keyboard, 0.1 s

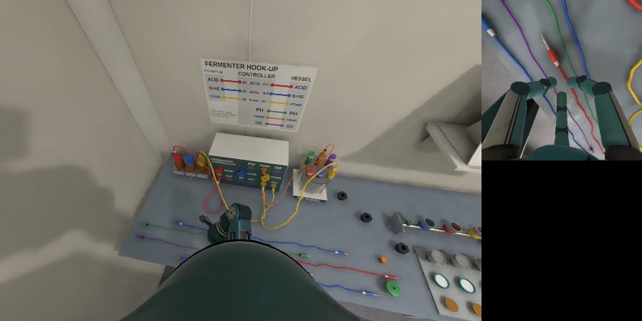R -81 814 198, -5 100 -2, 92 6 40, 21, tips 0 -19 153, 16 10 153, -16 9 152. Base. Camera 875, 0 79 61, 100 0 0

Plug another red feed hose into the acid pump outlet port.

> a1 f10 s1
